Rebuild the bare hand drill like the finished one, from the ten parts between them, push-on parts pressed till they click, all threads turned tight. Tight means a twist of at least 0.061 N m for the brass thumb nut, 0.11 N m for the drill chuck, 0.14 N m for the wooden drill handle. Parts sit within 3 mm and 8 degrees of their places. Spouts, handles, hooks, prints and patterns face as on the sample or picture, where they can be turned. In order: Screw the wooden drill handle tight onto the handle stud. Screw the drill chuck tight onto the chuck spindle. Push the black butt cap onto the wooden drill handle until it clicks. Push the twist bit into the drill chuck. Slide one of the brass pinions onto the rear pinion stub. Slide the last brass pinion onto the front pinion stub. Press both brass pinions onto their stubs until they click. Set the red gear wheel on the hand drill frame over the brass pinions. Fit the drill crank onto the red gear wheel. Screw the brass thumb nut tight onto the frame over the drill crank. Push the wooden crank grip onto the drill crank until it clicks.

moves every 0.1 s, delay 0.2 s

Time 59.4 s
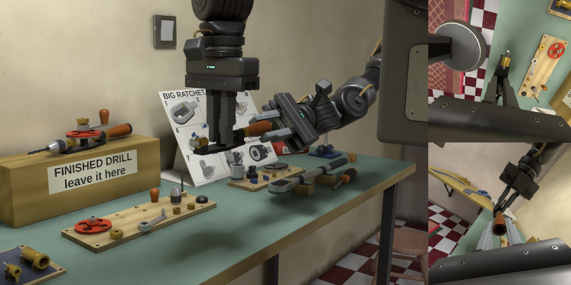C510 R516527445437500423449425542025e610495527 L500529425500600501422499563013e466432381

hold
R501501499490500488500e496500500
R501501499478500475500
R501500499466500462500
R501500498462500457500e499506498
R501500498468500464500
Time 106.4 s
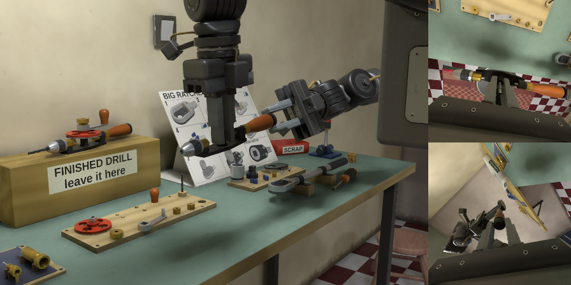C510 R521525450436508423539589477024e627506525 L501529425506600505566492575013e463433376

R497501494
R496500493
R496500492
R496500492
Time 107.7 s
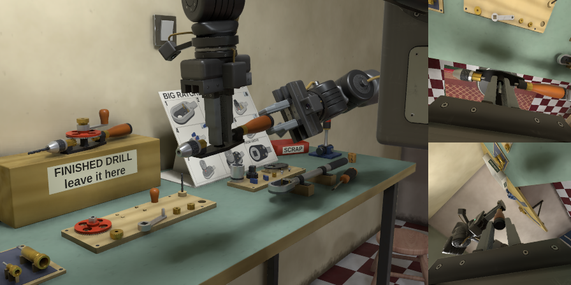C510 R520525449436508423539589477024e625507525 L500529423506600504566493575013e463433375

hold
hold
R502500500
R505500503
R507500506
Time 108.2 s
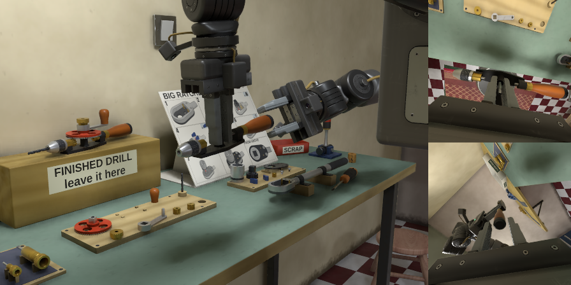C510 R520525449436508423539589477036e625507525 L500529424506600504565493575013e463433375

R507501507499499501500
R506501505
hold
hold
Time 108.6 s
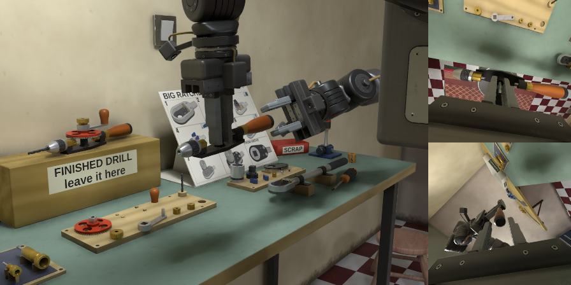C510 R522525452437507423539589476036e628506525 L500529424506600504565493575013e463433375

R501500499
R501500499500500500471
hold
R501501499
hold
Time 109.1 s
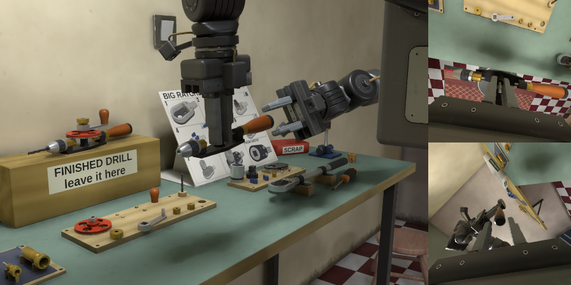C510 R523525452437507423539589476028e628506525 L500529424506600504565493575013e463433375

hold
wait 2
R499501497
R497501495
R495501492
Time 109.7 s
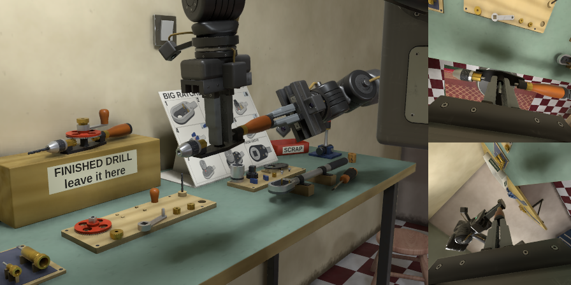C510 R523525452437507423539589476005e628506525 L500529424506600504565493575013e463433375

R494501490
R492501488 L502499500
R491501486
R489500484
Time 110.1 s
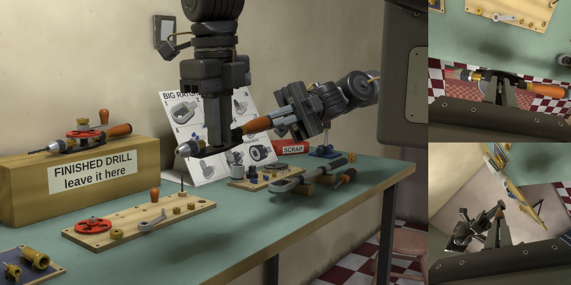C510 R521525450437507423539589476005e626507524 L499529423505600504565494575013e463433375

R489499483
R490499483
hold
R494499487
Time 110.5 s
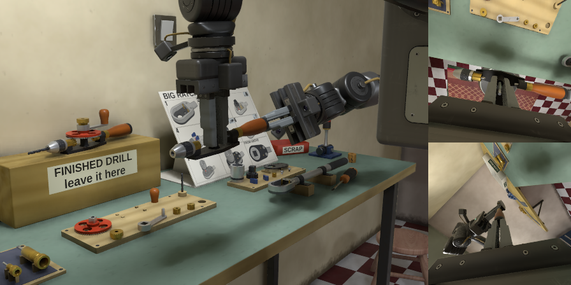C510 R519526449437507423539589476005e624508524 L498529421504600502565496576013e462433374

R499498493
R505497500
R509497505
R509498507
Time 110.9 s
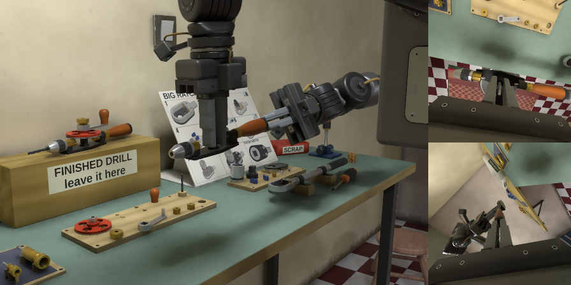C510 R519526448437507423539589476005e624508524 L498529421504600502565496576013e463433375

R508499506
R505500504
hold
hold
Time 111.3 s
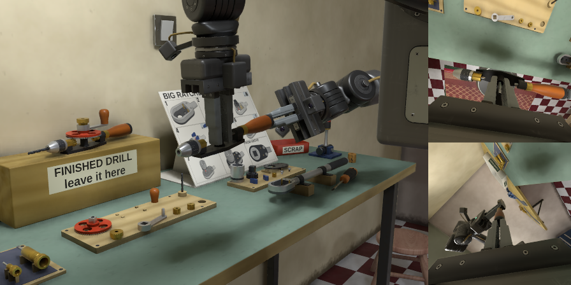C510 R523525452437507423539589476005e629506525 L500529424506600504565493575013e463433375

R503500502501500500500
R503501506502500498515
R499504511506500495500
R493509515510500491500
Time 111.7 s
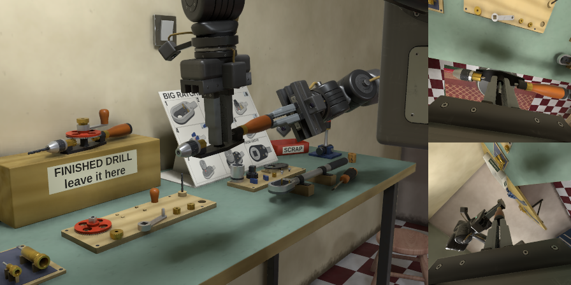C510 R523525453437508423540589477005e629505525 L500529424506600504565493575013e463433375

R482514519516500486500e468474510
R473518522521500482500e452465511
R465520525525500478500
R462522525527500476500
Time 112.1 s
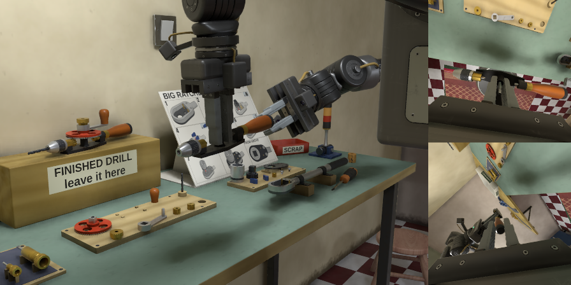C510 R517530460441533427554584494020e621496528 L500529424505600504565493575013e463433375

R461522525528500476500
R462522526529500476500
R464520525528500476500
R465519525527500477500
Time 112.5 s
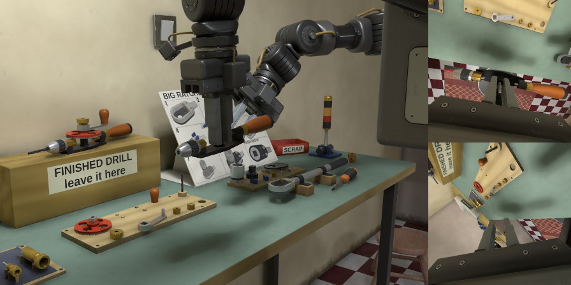C510 R501538471457573446576561522020e592479526 L500529424506600504565493575013e463433375

R467519525527500477500
R468520525527500477500
R472520521524500479500
R479522516520500483500
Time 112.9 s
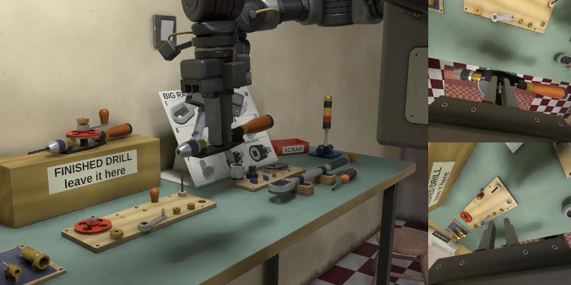C510 R487545481483596478589524538020e560464506 L500529424506600504565493575013e463433375

R488521510514500489500
R495520505508500494500
R501517502
R504513499501500499500
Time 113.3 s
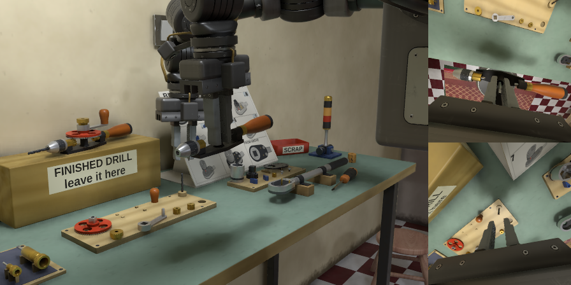C510 R479553487500600499592500540020e541465483 L500529423506600505565493575013e463433375

hold
R505504497
hold
hold
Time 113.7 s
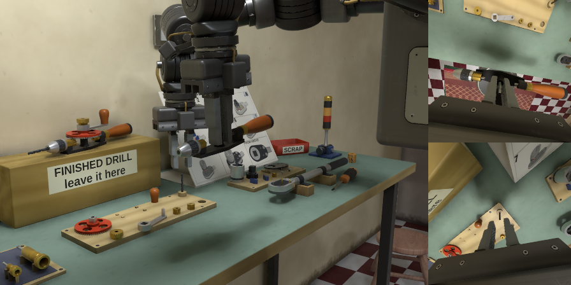C510 R479556487501600499592499540020e540468480 L500529424506600504565493575013e463433375

hold
R506504498
R506507498501500500500
R506514499
R507519499
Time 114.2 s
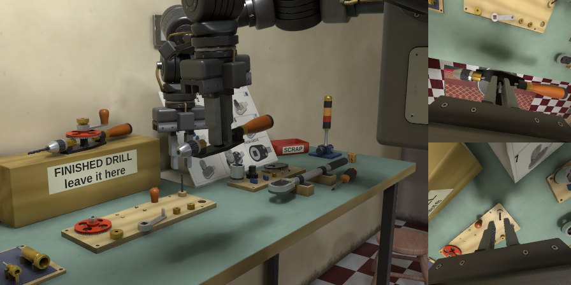C510 R479557487501600500592499540020e540468480 L500529424506600504565493575013e463433375

R507522499500501500500
R506520499
R506515498
R506508498
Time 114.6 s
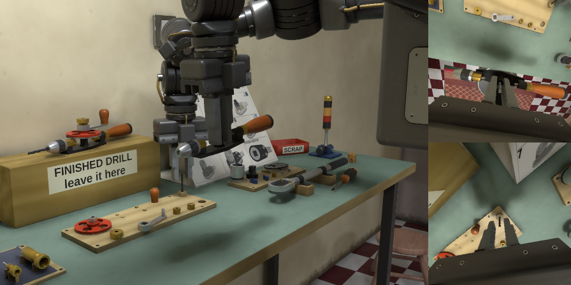C510 R479564487501600500592499540020e539474479 L500529424506600504565493575013e463433375

hold
R506502498
hold
R506501497500500500480
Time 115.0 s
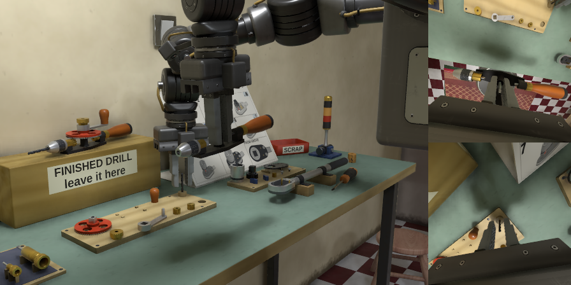C510 R479566488500600500592499540020e539475479 L500529424506600504565493575013e463433375

hold
hold
hold
hold
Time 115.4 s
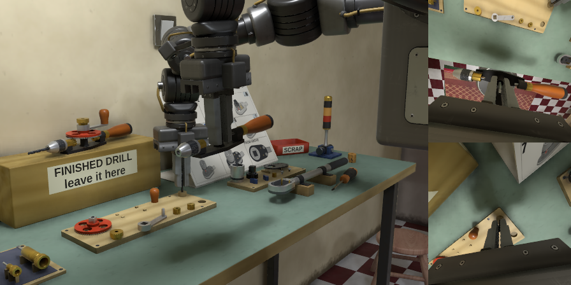C510 R479566487500600500592500540003e539475479 L500529424506600504565493575013e463433375

hold
hold
hold
R506499498 L501499499501505501500
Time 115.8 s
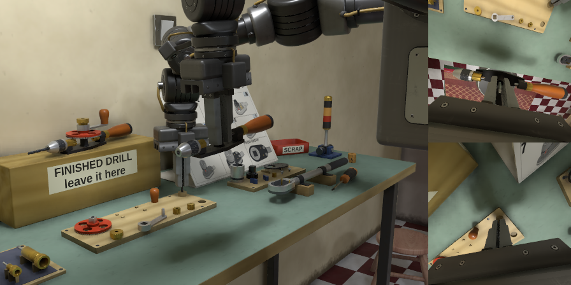C510 R479566487500600500592499540003e539475479 L500529424506600504565493575013e463433375

R506496498 L501499499501511501500
R506491498 L502499499501520501500
R506486498 L502499500502529501500
R508481496498500502500 L502500500503539502500
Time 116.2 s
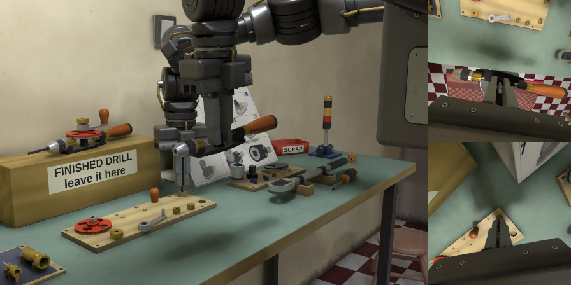C510 R479565487501600500592499540003e539474479 L500529424506600505575493565013e463433375

R510476494496500504500 L501499500503547503500e501500502
R516474489491499507500 L502499500503551503500
R521473483485498511500e539489551 L502499501503552503500
R528475477479498517500 L502499501503550503500e501500502
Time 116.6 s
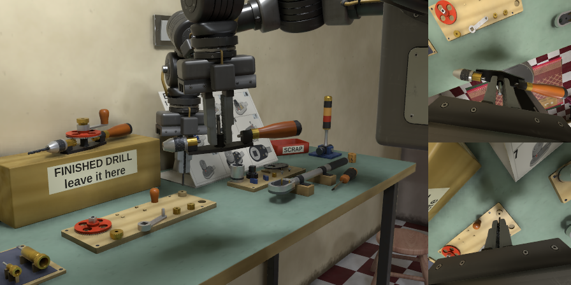C510 R481556485495600495591506540003e545467490 L500529424506600505599494511013e463432375

R532476472475498520500 L501499501503549503500
R535478471473498522500 L502498501504549503500
R535479471473497522500 L502500500504551503500e501500501
R534478472474497522500 L501499500504551503500
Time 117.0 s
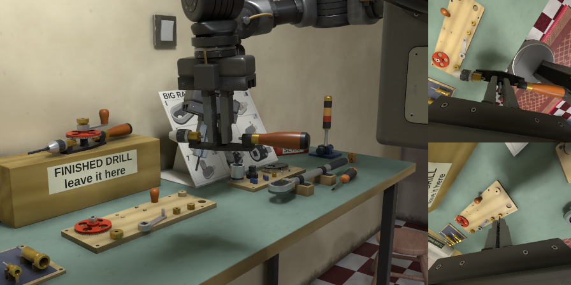C510 R492546476472590465584540536003e572470516 L500529425506600506584498445013e464431375

R534477472474497522500 L501499500503550504500
R536476472473498523500 L501499500503550504500
R537476472472498524500 L501499500503551504500e501500502
R538475472473498524500 L501499500504552503500
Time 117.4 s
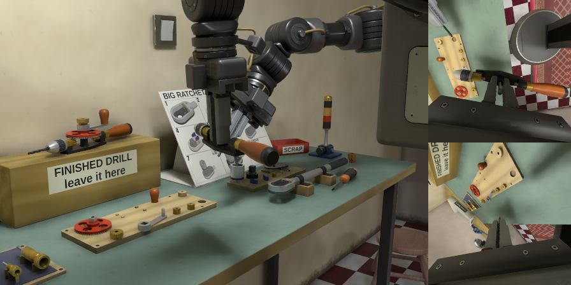C510 R505537466452561437567572518003e601486527 L500529425505600506530504405013e465430376

R535476474475499523500 L501499500504551503500e502499501
R527480476479499519500 L501500499503544503500
R518486478484499515500 L501499500502537503500
R507493482490500509500 L501499500502526502500
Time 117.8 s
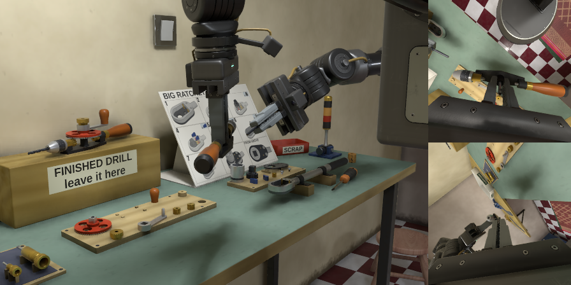C510 R519527457441522422544589491003e623501527 L500529425505600507463509408013e466428376

R500497485494500505500 L501499500501518501500
R497500489 L501500499501509500500
R497501493
R499501496
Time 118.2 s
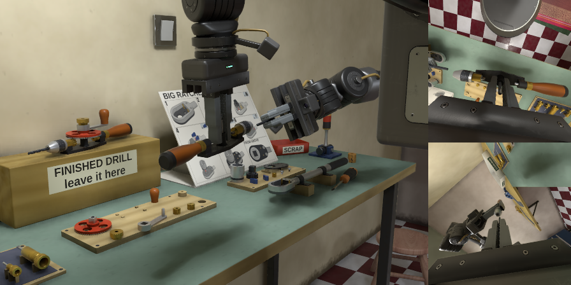C510 R520525451440509420537591482003e625507524 L500529426505600507439509421013e466428376

L502499499500500500500
hold
hold
hold
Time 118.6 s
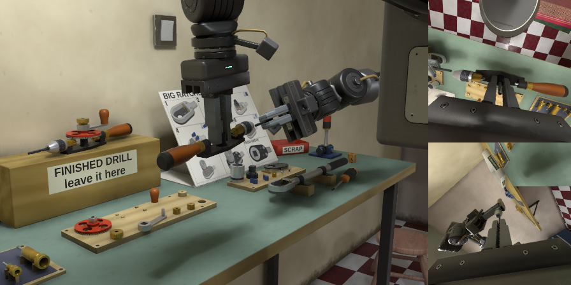C510 R520525450440509420537591482003e624507524 L500529426506600507438509422013e466428376

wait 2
R500501499
hold
R499500498e490497501
R499500498501499500500e489496502
R498500499
R498500499500498500500
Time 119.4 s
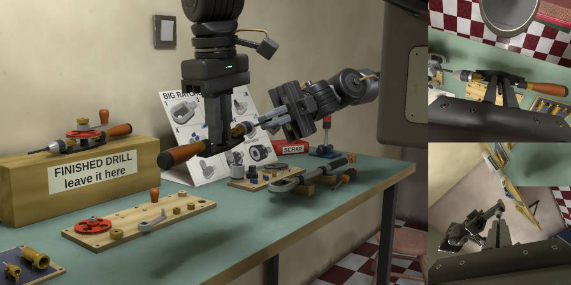C510 R519525450441509420537591483003e623506525 L500529426506600507438509422013e466428376

R498499498
R498500497500499500500
R497501496
R497501495
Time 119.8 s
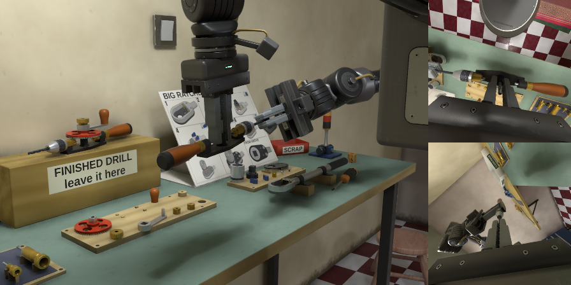C510 R518525450442509419537591483003e621506525 L500529426506600507438509422013e466428376

R497501494
R497501494
R497501493
R497501493 L502499499
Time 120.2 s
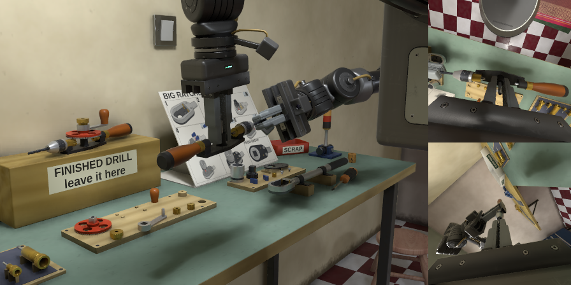C510 R516525448442509419537591484003e619507524 L499529426505600507439509422013e466428376

R497501493
R497501493 L502499500501501500500
R496501492
R496501492
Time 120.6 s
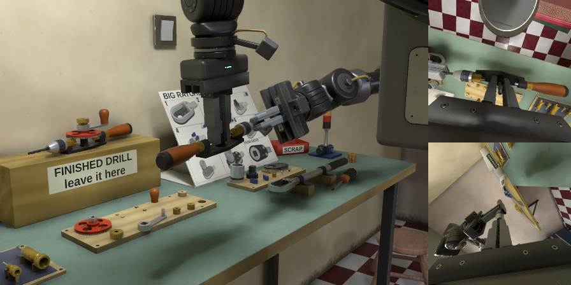C510 R515525446442509419537591484003e617508524 L499529425505600507438508422013e466428375

R497500492
R497500492
R497500492500500500500
hold
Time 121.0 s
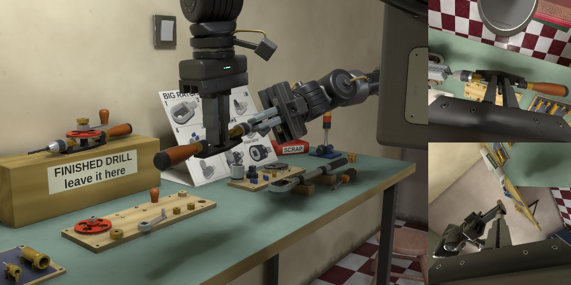C510 R514526445442509419537591484003e616508524 L499529425504600506438508422013e466428375

hold
R501500499 L501499499500500500500
hold
hold
hold
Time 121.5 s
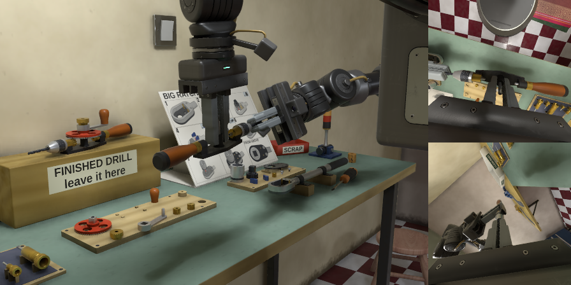C510 R514526445442509419537591484003e616508524 L498529425504600506438507422013e466428375

hold
R502500499
R502500499500500500511
hold
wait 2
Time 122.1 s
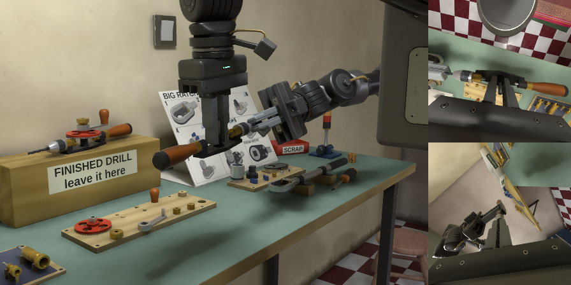C510 R514526445442509419538591484006e616508524 L498529425504600506438507422013e466428375

R501500499
hold
R502500500
R503500502
R507500506
R512499513501500500500
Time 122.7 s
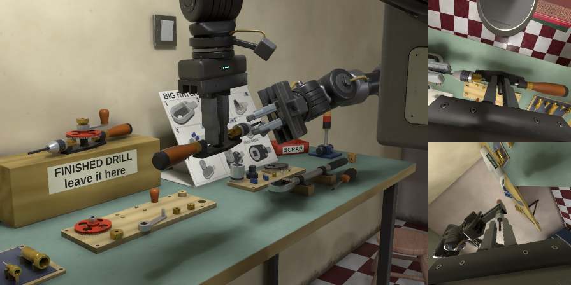C510 R514525445442509419538591484014e616508524 L498529424504600506438507422013e466428375

R518499520503500499500
R521500525507499497500
R524502528513499495500 L501500498500497500500
R527505531520498491500 L500502498500492500500
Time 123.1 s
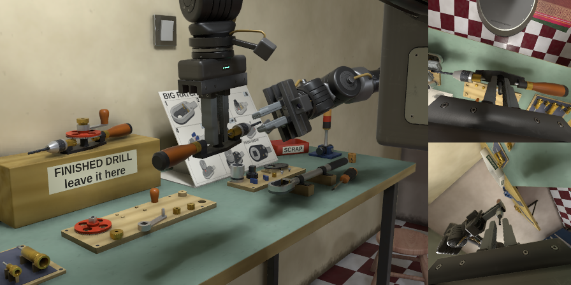C510 R519525452442512419538591486014e624504526 L498529425504600506438507422013e466428375

R529507533526497488500 L498506497500484499500
R530508535531496486500 L496509497499474498500
R531509535534495485500 L494513496498463498500
R531509535534495484500e484454507 L492516496497454498500
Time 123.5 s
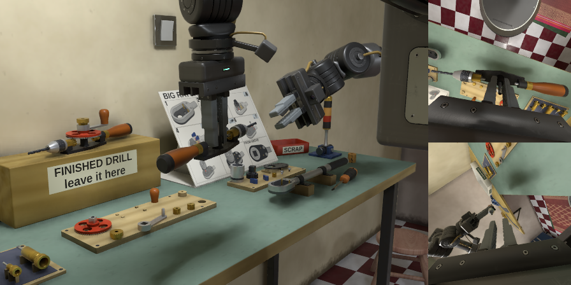C510 R529527465447541425549586513014e630487530 L498531424504600506450507413013e464430375

R532508537534494483500e478454505 L491519495497449498500
R532507537533493482500 L491519495497448498500
R532506537532492481500 L490519495498447499500e492521501
R531505536531492481500e461461498 L490519495498446499500e493521500
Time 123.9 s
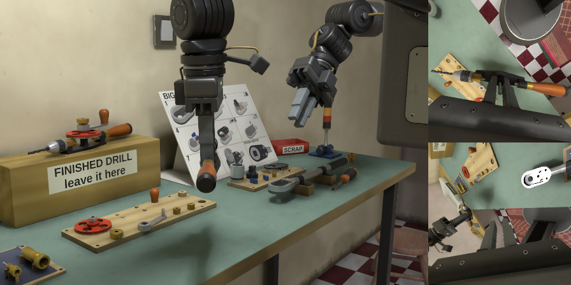C510 R541530480464578450561561551014e627470531 L494537423504600504511504401013e461437375

R529503533528492482500e461456494 L490519495498446499500e493521500
R526502530525492483500e461455491 L491518495498447499500
R521501524520494486500e465463490 L491518495498447500500
R515501517515496490500e472475492 L491519495498447500500
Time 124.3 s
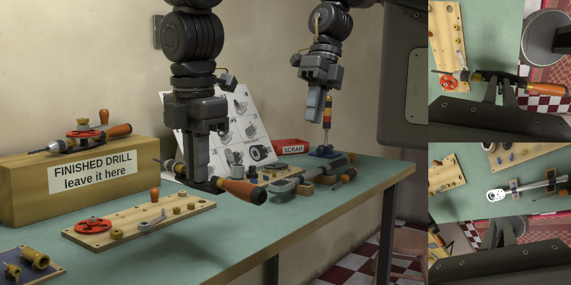C510 R552532494488598483564521574014e616454529 L490545421503600503575500434013e458444375

R510501510509497494500e481487495 L490519495498447500500
Re487495497 L490518496498447500500
L491518496499448500500
L492519496499450501500
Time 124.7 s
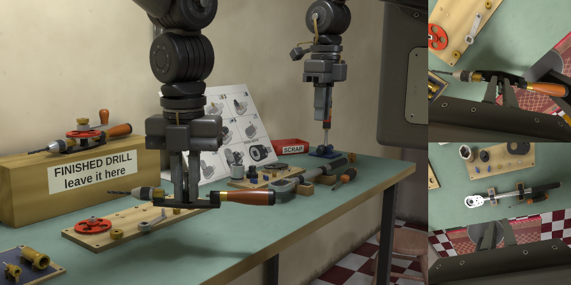C510 R557532501500600500561500579014e610446527 L485553419502600501600498500013e456452374

L493520495499456501500
L494522496499465501500
L496523497499477500500
L499523498499487500500
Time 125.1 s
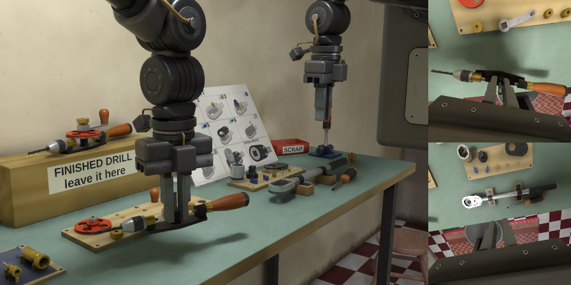C510 R557532501500600501561499579014e610446527 L482561418501600500579499561013e453461373

L501520499
L501515500500499501500
L501510499
L501504499
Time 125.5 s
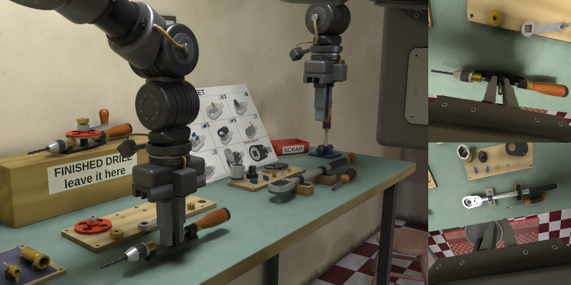C510 R557532501500600501561499579014e610446527 L481570418501600500568499573013e453468374

L501501499
hold
L501502499500500500510
hold
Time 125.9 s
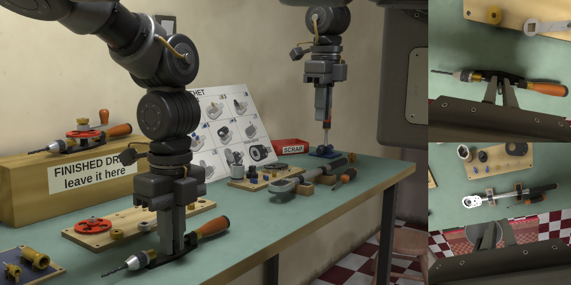C510 R557532501500600501561499579014e610446527 L481572418500600500568500573013e453469374

hold
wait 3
L502498499
L501495499e501496502
L501487499e500489500
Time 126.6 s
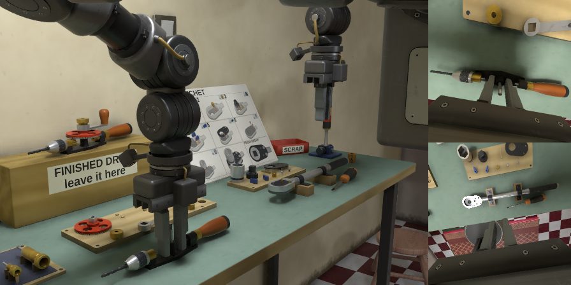C510 R557532501500600501561499579014e610446527 L481572418501600500568500573023e453469374

L501480499e501485500
L502471501501501500500e500480497
L502467505503504499503e499479493
L503469513507510497500e498483490
